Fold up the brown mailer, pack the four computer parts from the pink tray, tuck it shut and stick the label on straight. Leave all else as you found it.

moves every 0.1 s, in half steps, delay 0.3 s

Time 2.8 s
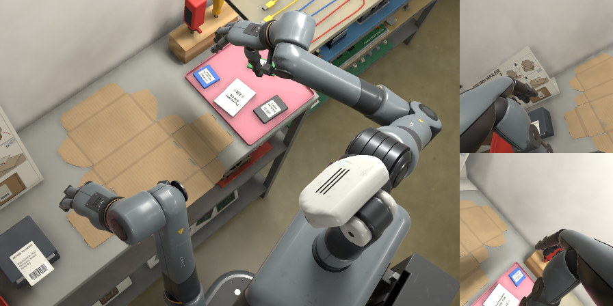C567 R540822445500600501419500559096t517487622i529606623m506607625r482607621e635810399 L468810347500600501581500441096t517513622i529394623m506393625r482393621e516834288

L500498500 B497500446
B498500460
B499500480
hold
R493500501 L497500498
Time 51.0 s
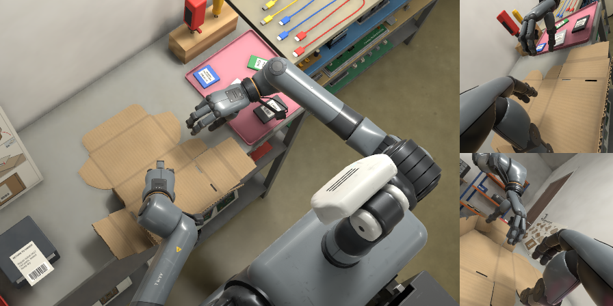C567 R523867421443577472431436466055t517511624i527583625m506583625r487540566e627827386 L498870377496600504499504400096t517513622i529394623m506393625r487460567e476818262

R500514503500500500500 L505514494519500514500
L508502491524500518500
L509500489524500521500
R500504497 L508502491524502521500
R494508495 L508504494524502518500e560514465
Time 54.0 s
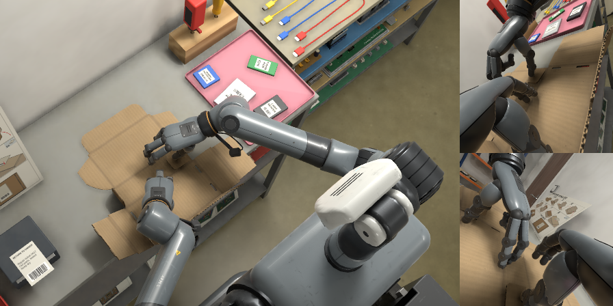C567 R498877404460591489413458473054t516512623i527583625m506583625r487540567e615831381 L499881376499600504500504400096t516513622i529394623m506393625r487460567e479820264

Re510488528 L496518499t501500500
Re521470558
Rt502500500e519460570
R497524500e513454567
Rt502499500e506452563 Lm500499500
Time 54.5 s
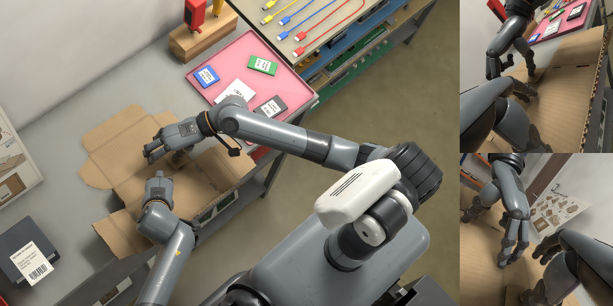C567 R497877404461591489413459473055t516511624i527583625m506583625r487540567e615830384 L499881376499600504500504400096t516513622i529394623m506392625r487460567e479820264

R498524499t502499501e498450560
R498524499e494450556 L497518500t501500500
R500524500496500502500e486450552
Re480452544
R497522500499502502500t501493501i500503500m500503500e478456537
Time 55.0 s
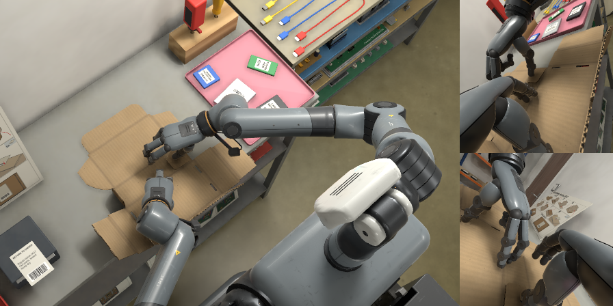C567 R497877404460591489413459472054t517512623i527583625m506583625r487540567e618816403 L498881376499600503500503400096t516513622i529394623m506392624r487460567e479820264

R496510502500506500500t500485500i501508500m500508499e486462528
R495494496497508500500t499477499i501513500m500514499e512504495 Lm500500501
R495480496497510500500t499473497i502516500m500517499
R499468502500514497500t499471492i501512500m500517500 Lt501499499
R499462513501522490500t500479492 Lt501500499
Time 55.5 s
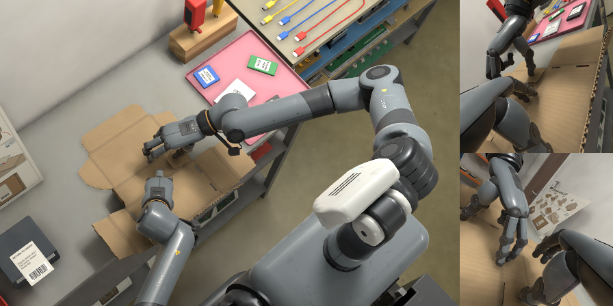C567 R497877405461592490412460475061t519510624i527588625m506588625r487540567e614801417 L498881376500600504500504400096t517513622i529394623m506393624r487460567e479821264

R500462521503528481500t499494498i500505499 L497514497t500501499
R502464525503532479500t499506503 L497500497t500501500
R511470523503532479500t499510505 L497486497493504499500t499500501
R543482514500530484500 L497486503494516500500m500500501
R574490501499528492500 L499492504497528500500m500501500
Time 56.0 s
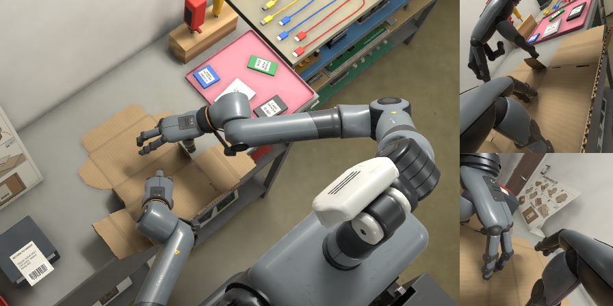C567 R498868407470595497405470492096t517478618i529604624m506607624r487540567e622814405 L498881376500600503500503400096t518514620i529394623m506393624r487460567e479820264

R592496493500526494500 L499498504498534499500
R596500491501526496500 L499498504498534499500
R596504491500526494500 L496500505498534499500t500499500
R591506487500526497500 L495502503500534500500
R578514478503526505500 L497500503500534500500
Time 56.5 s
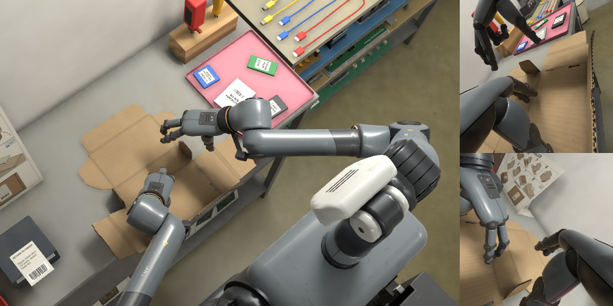C567 R512864410480598503403479516096t517486622i529604624m506607624r487540567e633819393 L498880377500600500481500402096t517514622i529394623m506393625r487460567e471815267

R567522466508526515500 L497500503498534499500
R561524458511528521500 L497498503500534497500
R554524457513528522500 L497500503501534498500
R537526458513526522500 L499502504500534500500
R514528457513524522500e445494314 L499506504500530500500
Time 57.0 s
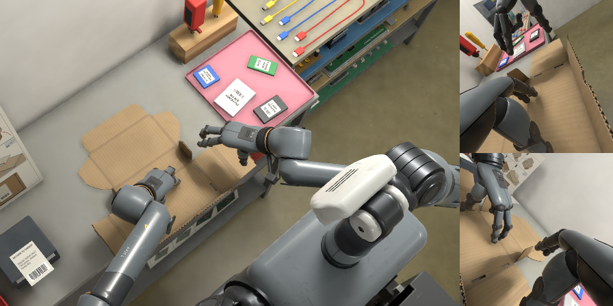C567 R534866405477597510411475539096t517486622i529604624m506607624r487540567e652820368 L498880378500600500451500413096t517513622i529394623m506393625r487460567e462805275

R479526457513518519500e409498337 L499520504498518499500
R451520468511510515500 L499530502
R449504503508504509500 L497524497
R457496537
R455500548497500497500t500501500
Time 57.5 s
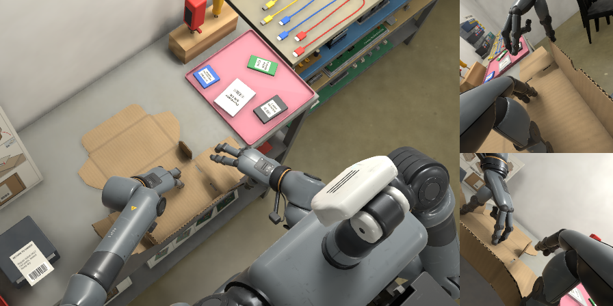C567 R539873394463588529430453554096t517486622i529604624m506607624r487540567e645819320 L498881379500600501429501430096t517513622i529394623m506394624r487460567e458799284

R449506540492500493500
R440504517492504491500t500503501e471534557
R437500496491508489500e464526538 Lm500499502
R446498474491510489500t501503501e472518526
R462498461491508489500e487512524
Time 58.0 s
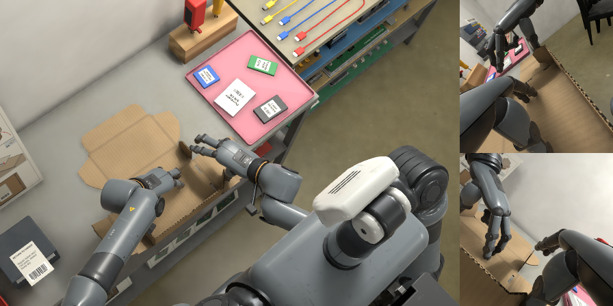C567 R526873401463589529431453555096t517485621i529604624m506607624r487540567e633827324 L498882379502600503429503430096t517513621i529394623m506394624r487460567e458799283

R482502457492504491500e503506521
R495504461492500493500e511502518
R499504470495500496500e514500512 Lt501499499
R499500486e511500518 Lt500500499
R493490517t502499499e505506539 Lt500502498
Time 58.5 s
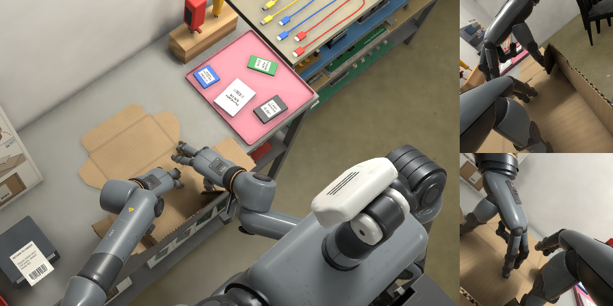C567 R517873392474593524430464562096t516489622i529604624m506607624r487540567e628832332 L498882379502600503429504430096t517513621i529394623m506393624r487460567e458799283

R491480550500498500500t502498498e496512550 Lt500504498m500499501
R503482572500492500500t501497498e507508556 Lt500501501m500499502
R524488569500486500500t499498500e531496559 Lt500499502
R552492538502488504500e557480523 Lt500498502
R569496500503494508500t499500501e569466470 Lt500498501
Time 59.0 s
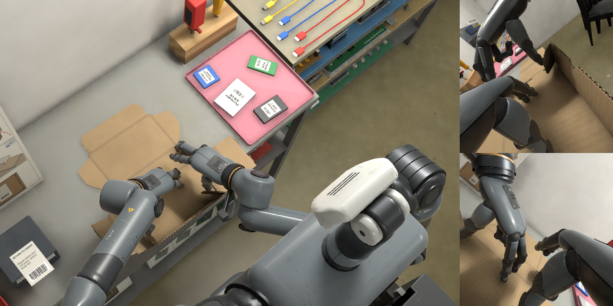C567 R516870395474594523429465562096t518488621i529604624m506607624r487540567e630833340 L498882379502600504429504430096t517515619i529394623m506393624r487460567e458799283

R572506457508498512500e564456412 L500520497m500498501
R559514432511496515500e536448364
R530522423512494516500e483448334 Lm500497500
R504528426512492516500 Lt500498500
R474512448508494512500 Lm500497500
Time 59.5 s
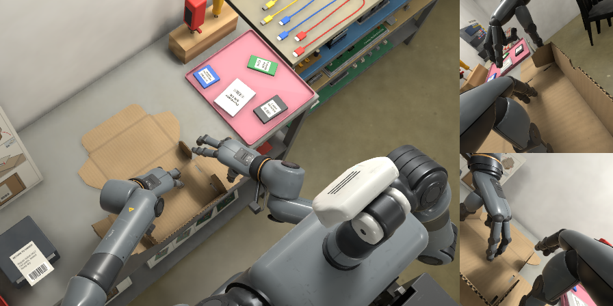C567 R529868398467591524427459555096t517487622i529604624m506607624r487540567e644827339 L498882379502600504429504430096t517514621i529394623m506394625r487460567e458799283

R450486478502500504500
R447476512497502497500e511538560
R460480534494502492500e536556614
R482492532489500488500e542546628
R498506517486496482500e540526618
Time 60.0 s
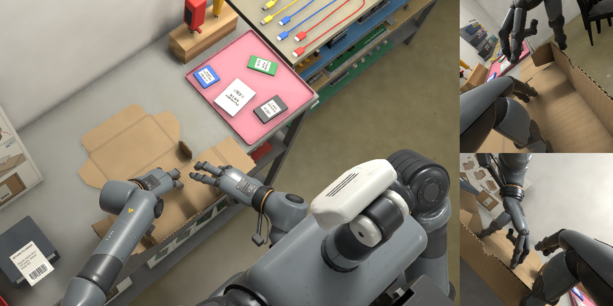C567 R526870382457585530430448548096t517487622i529604624m506607624r487540567e632817307 L497882379502600503429504430096t517512621i529394623m506392624r487460567e458799283

R514512505487488478500 Lt500502499
R528512498487480475500 Lt500505498
R534508501486476474500
R532506506487474475500
R519504506490482484500 Lt500499501
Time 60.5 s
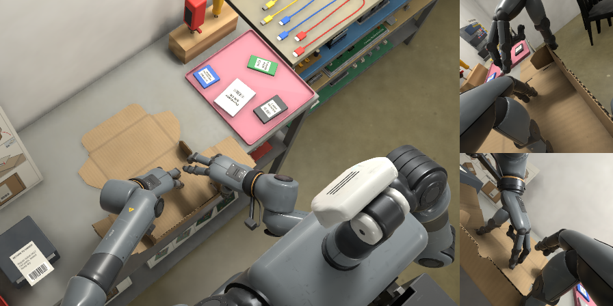C567 R525869386469593520421463549096t517487622i529604624m506607624r487540567e643827338 L498882379502600503429504430096t517513621i529394623m506392624r487460567e458799283

R506500505495492493500 Lt500497502m500499501
Lt500497502
Lt500498501
Lt500498501m500500502
R499502504 Lt500497501
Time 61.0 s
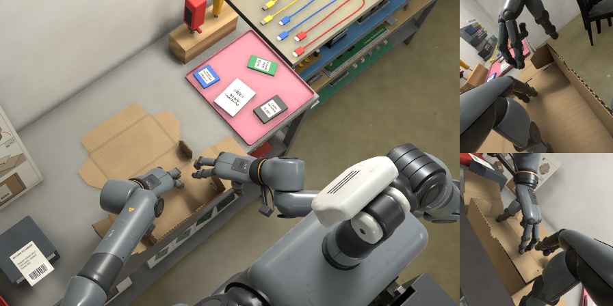C567 R531870386481598508410479538096t517487622i529604624m506607624r487540567e650823361 L498882379502600503429504430096t517515621i529394623m506392624r487460567e458799283

hold
R496504507
Lt501498501m500500501
hold
hold
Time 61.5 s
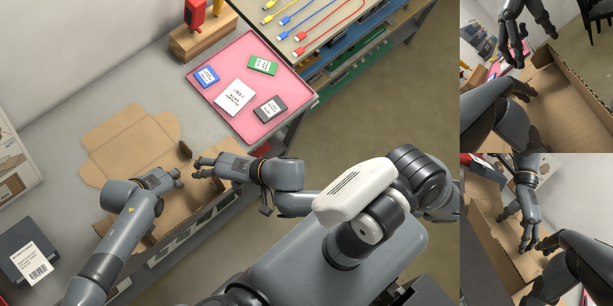C567 R531870386481598508410479538096t517487622i529604624m506607624r487540567e650823361 L498882379502600503429504430096t517513622i529394623m506392625r487460567e458799283

R510498504500486506500t500507502i500497501m500497500
R523496501501472511500t500512502i499492501m500491500
R529494504501468514500t500515501i499489500m500488500
R529494504501468514500i499490499m500488500 Lm500501501
R527496505501466514500t500506500m500488500
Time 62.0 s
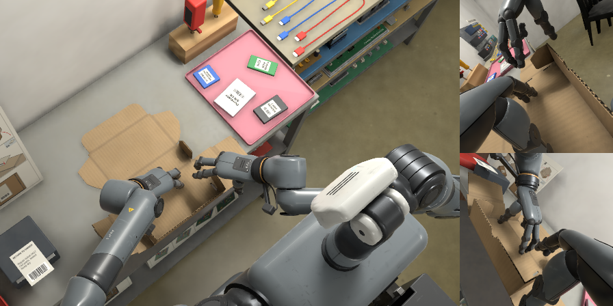C567 R532870387477597508408476531096t517490622i529603625m506606624r487540567e652821363 L498882379502600503429504430096t517513622i529394623m506392625r487460567e458799283

R526496507501466514500i499494499m500488500
R526502510501472517500t499502498i499490500m500488500
R529512512500478521500t499508499i499487500m500488500
R535526518499486528500t500512500i499488500m500488500
R537536522498494533500t500512500i499489500m500489500
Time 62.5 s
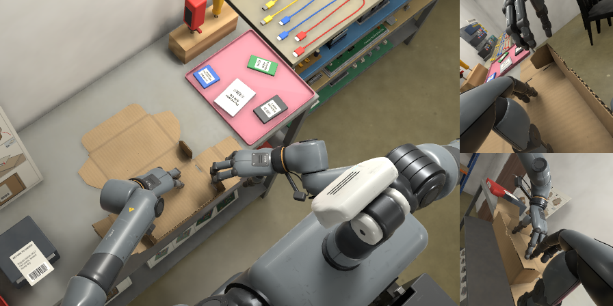C567 R539868387463593500407463502067t517503624i527588625m506586624r487540567e662805379 L498882379502600503429504430096t517513622i529394623m506392625r487460567e458799283

R533548521497498534500t500511500i500495500m500495500 Lm500501501
R524556521497500537500t500510500i500496500m500497500
R514556523498500533500t500505499i500496499m500496499r500500499
R500546527497500524500t500499500i500498500m500499500r500499500
R480528538498500514500t500499500i500501500r500500501
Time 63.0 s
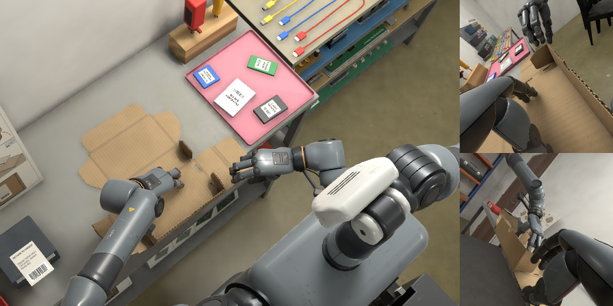C567 R548876391439579495421439494037t517518623i526572625m506571625r487540567e665802378 L498882379502600503429503430096t517513622i529394623m506392624r487460567e458799283

R467508543t501510499i500496500m500496499r500500499
R474474533500500497500t500501500i500500501m500501500r500501500
R485444514500500494500t500503500i500499500m500499500
R483430495501500490500t499498501i500502500m500503501r500500501
R473432482501500487500 Lt500498500
